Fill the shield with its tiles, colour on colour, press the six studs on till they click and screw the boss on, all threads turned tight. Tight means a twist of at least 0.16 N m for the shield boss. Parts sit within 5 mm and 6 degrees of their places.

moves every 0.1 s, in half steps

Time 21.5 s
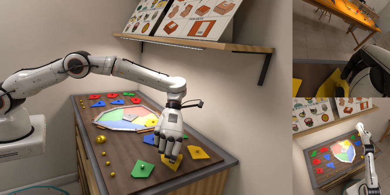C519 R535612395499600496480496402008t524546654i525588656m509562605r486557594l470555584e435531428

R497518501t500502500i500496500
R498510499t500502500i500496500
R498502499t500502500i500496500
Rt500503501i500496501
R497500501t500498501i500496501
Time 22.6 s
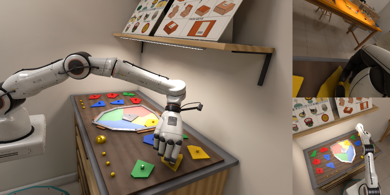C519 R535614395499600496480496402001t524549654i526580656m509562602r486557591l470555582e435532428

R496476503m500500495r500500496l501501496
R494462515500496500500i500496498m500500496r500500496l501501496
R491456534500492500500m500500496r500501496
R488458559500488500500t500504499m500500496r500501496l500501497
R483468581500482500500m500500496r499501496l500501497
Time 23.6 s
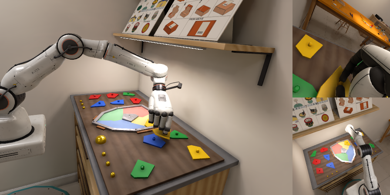C519 R527604433500600495512495401001t524549654i526580656m509563590r486559580l469559573e422514443

R472498623502470501500
R473498626502470501500
R475498622503472499500
R474498624503470499500
R475498618502470501500
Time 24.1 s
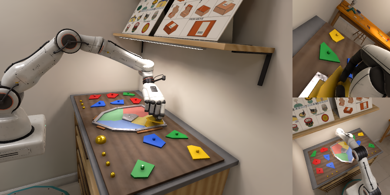C519 R521604467501600495539495408002t524549654i526580656m509564589r486560580l469559572e414511454

R476506607502474501500
R482518587503480499500
R488524563503484499500
R492524541502488501500
R495512518
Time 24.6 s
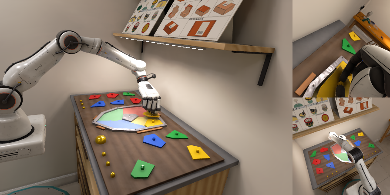C519 R517608489502600495556495417002t524549654i526580656m509564589r486560580l469559572e411513462

hold
R499498497503500499500
hold
hold
hold
hold
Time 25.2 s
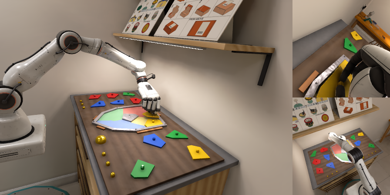C519 R516609490502600496556496417002t524549654i526580656m509564589r486560580l469559572e411513462

R500498496
hold
hold
hold
R496504498500502500500
R496508498
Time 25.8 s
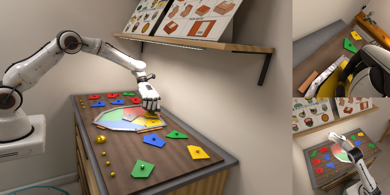C519 R516609490502600496556496417002t524549654i526580656m509564589r486560580l469559572e411513462

R498512499500502500500
R501512498
R505510496
R507506495501502498500
R505506496
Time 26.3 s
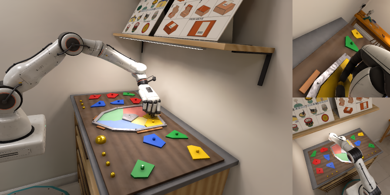C519 R517613489502600496554496416002t524549654i526580656m509564589r486560580l469559572e413515463

R501506498
R499502497
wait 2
R499500497t500502499i500498499
R499498497t500500501i500499500
R499496497t500499500i500501500
R499494497t500498500i500502500
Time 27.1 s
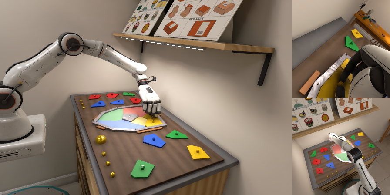C519 R518613489502600496554496416003t524548655i526580656m509564589r486560580l469559572e413515463

R498484499t500498499i500503499
R499474497t500497500
R507466486500498500500t500493500i498509500m500498506r500500504l501498504
R517466471500496500500t501496501i499508501m500497510r500498505l500498504
R529476448500494500500t501498500m500498511r500496506l501498508
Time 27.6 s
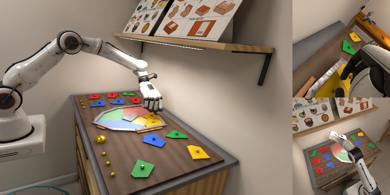C519 R520607486502600496555496417013t524542654i525589656m509562595r486559583l469557576e412513461

R539492430500492500500m499500509r500498507l501498506
R550498411500488500500m499501506r500500506l500500504
R558498401500486500500r500501505l500500502
R563498391501486498500m500500502r500500503l500500503
R563500391501488498500r500500503
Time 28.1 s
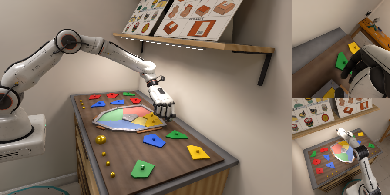C519 R534606463501600497564496423013t525542654i525591657m509562605r486557592l469556583e416511450

R562498393501488498500
R562498393499486497500
R561496394499486497500
R562498393499486497500
R562498393499488497500
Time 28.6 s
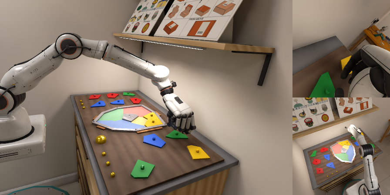C519 R551606434501600497574497432013t525542654i525591657m509561605r486557594l469556584e424516437

R560500396500488496500
R555506407500488496500
R545510422499490497500
R533516445499494497500
R522516462499496497500
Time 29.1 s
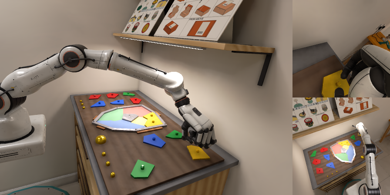C519 R564608411501600497580497440013t525542654i525591657m509561605r486557594l469556584e432526427

R511510483
hold
hold
R497498501
R497500501501500498500t500503500i500497500
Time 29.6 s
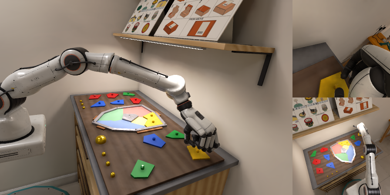C519 R566610409502600497580496440013t525542654i525591657m509561605r486557594l469556584e433528426

R497508501t500505500i500495500
R497516501i500495500
R497520501t500503500i501495500
R497516501i501495500
R497510501t500502501i501495500
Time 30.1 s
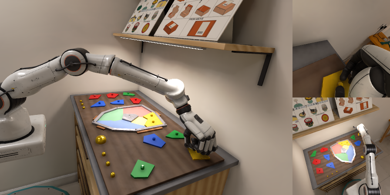C519 R566614409503600498580496440004t525547654i526584657m509561605r486557594l469556584e433528426

Rt500503501i500495500
Rt500498500i500495500
Ri500495500
R496502500t500502499i500498499r500500499
R496502500t500506498i500498498m500500496r500500496l501500497
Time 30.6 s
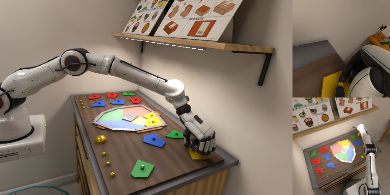C519 R566614409503600498580496440002t525547654i526579657m509561605r486557593l469556584e433528426

Rt500507498m500500495l501501496
Ri501496498r500500496
R497498501m500500495r500500496l501501496
R497488501r500500496
R496476503m500500496r500501496l500501497
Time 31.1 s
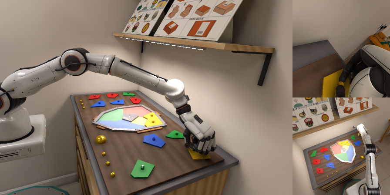C519 R566613409503600498580496440000t524549654i526580656m509562597r486557586l470557578e433528426

R488460510m500500496r500501496l500501497
R475454523500504500500
R457458539500510500500m500500496r499501496l500501497
R440468555500514500500
R426482570499516502500m500501497r499501497l500501497
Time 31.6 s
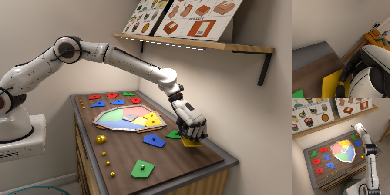C519 R556604419504600498575496434001t524549654i526580656m509562591r486559581l469559574e426517430

R417492578499518502500
R412498583499520502500m500502498r500502499
R409500584499520502500
R412500583501520503500
R412500583500520504500
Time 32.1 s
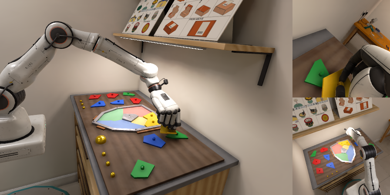C519 R533604441504600497562495421002t524549654i526580656m509564589r486560580l469560572e413505440

R412498583500520504500
R411500585501520503500
R409500584501520503500
R413502581500520504500
R424508573500518504500
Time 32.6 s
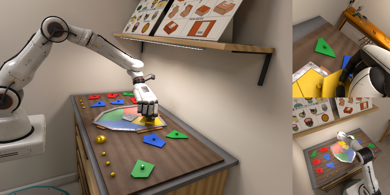C519 R509604463504600496546495411002t524549654i526579656m509564589r486560580l469560572e403500449

R434520563500514504500
R451526542501510503500
R467526528501508503500
R482516513
hold
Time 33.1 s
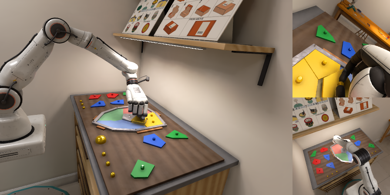C519 R500609472502600495539495408001t524549654i526579656m509564589r486560580l469560572e402501454

hold
hold
R500502500502504501500
R499508502502508501500
R500512500
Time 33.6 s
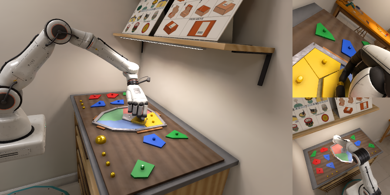C519 R500611472501600496536496407001t524549654i526579656m509564589r486560580l469560572e403502455

R502510501
R502508505t502505499
R503508513
R502508510
R499506502
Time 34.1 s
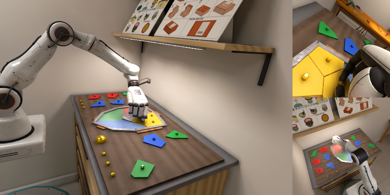C519 R501613474501600496536496407001t525549654i526580656m509564589r486560580l469560572e405504456

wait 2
R498500499t501503499i500497499
R498498499t500501500i500499500
Rt500499500i500501500
R498494499t500499500i500501500
R498486499t500498500i500502500
R502474496t500497500i500502500
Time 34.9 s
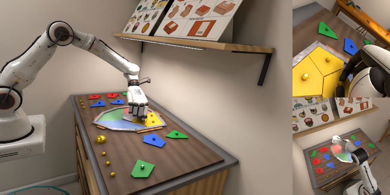C519 R501612475501600496536496407004t524548655i526582657m509564589r486560580l469560572e404504456

R510466489500494500500t500494500i499507500m500499503r500499502l500499502
R523466482500488500500t500494500i499509500m500499508r500498506
R540480471500478500500t500497500m500497510l501497507
R557492460500468500500m500499510r500498509l501498504
R570500451500460500500m500500507l501498507
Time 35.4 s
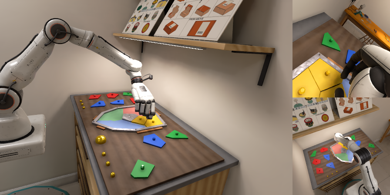C519 R509606469501600496551496414013t524542655i525591657m509561600r486558587l469557578e404502452

R581498443501456498500m500501505r500499506l501499506
R588498439501454498500
R588498439502452496500r500500502
R587498441502452496500l500500501
R586498439502452496500m500500501
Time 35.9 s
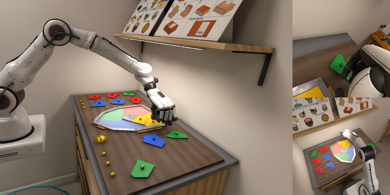C519 R533606454501600497583498444013t524542655i525592657m509562605r486557594l470555584e410503442

R577504447502458496500
R564512454503466495500
R547516466503474495500
R531516475500484496500
R515508488500492496500
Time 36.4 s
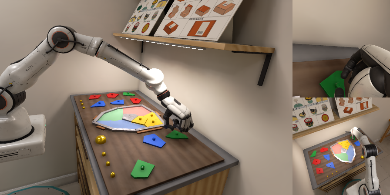C519 R549610443502600498596498471013t524542655i525592657m509562605r486557594l470555584e418509434

hold
hold
hold
hold
hold
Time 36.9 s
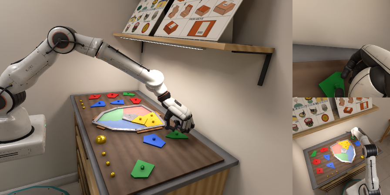C519 R549610443503600499596496472013t524542655i525592657m509562605r486557594l470555584e418509434

R499500502
R498500504
hold
hold
hold
R496506498t500505500i500495500
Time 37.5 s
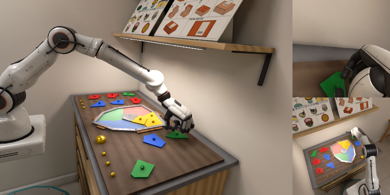C519 R549611443504600499596496472013t524542655i525592657m509562605r486557594l470555584e418509434

R496516498
R496520498i500495500
R498516499t500502500i501495500
R498510499t500502500i501495500
Rt500502500i501495500
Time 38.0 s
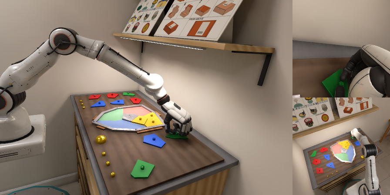C519 R549614443504600499596496472003t524548654i526583657m509562605r486557594l470555584e420510434

Rt500498500i500495500
R498502499i500495500
Rt501500500i499500500
Rt500504499i500499499m500500498r500500498l501500499
Rt500506498i500498498m500499495r500500496l501501496
Rr500500496
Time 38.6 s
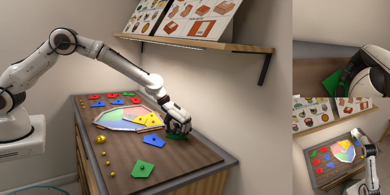C519 R549615443504600499596496472001t524548654i526580656m509562602r486557591l470556582e420510434

R497498501i501496499m500500495r500500496l501501496
R498488499m500500495r500500496l501501497
R496476500500502500500t501504499m500500496r500500496l500501497
R490460506500508500500m500500496r500501496l500501497
R479454514500514500500m500500496r500501496l500501497
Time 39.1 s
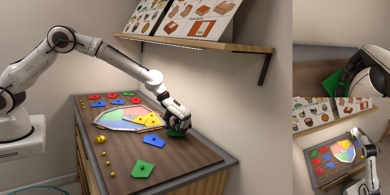C519 R548609444504600499595496468001t524549654i526579656m509562595r486557585l470558576e418509435

R466460523500524500500m500500496r500501496l500501497
R452468532499536502500m500501496r499501497l500501497
R439480540499548502500
R430492547499554502500m500502498r499502498
R427500550499556502500
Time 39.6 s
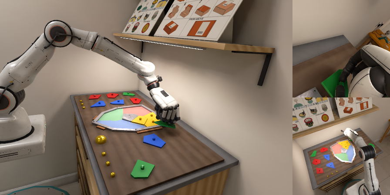C519 R533604453504600499575496433001t525549654i526579656m509563590r486559580l469559573e411504442

R429500551498556504500
R427498550498556504500m500500499r500502499l500500499
R428500548498556504500
R428500548498556504500
R428502548498556504500
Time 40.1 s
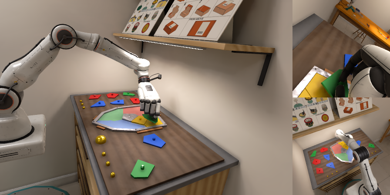C519 R514603467503600496531496405001t525549654i526579656m509564589r486561579l469559572e410507453

R426500547500558504500
R426500547500558504500
R428500548500556504500
R427502550500556504500
R426502547501558503500
